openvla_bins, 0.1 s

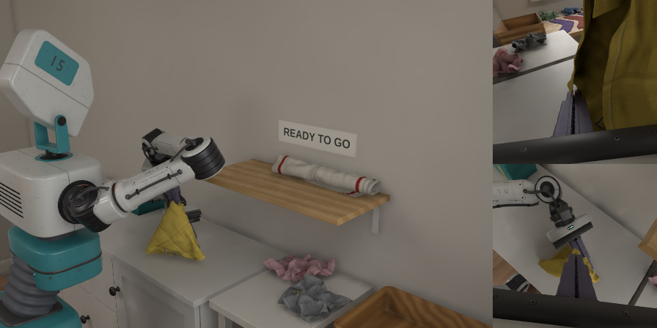R -230 114 1661, 12 69 71, 97 6 -22, 2. L -170 279 1708, 40 70 -60, -89 14 -43, 2. Base. Camera 839, -1 -96 -29

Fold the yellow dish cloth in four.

128 126 128 127 124 124 0 127 127 130 130 126 129 0 128 128 128
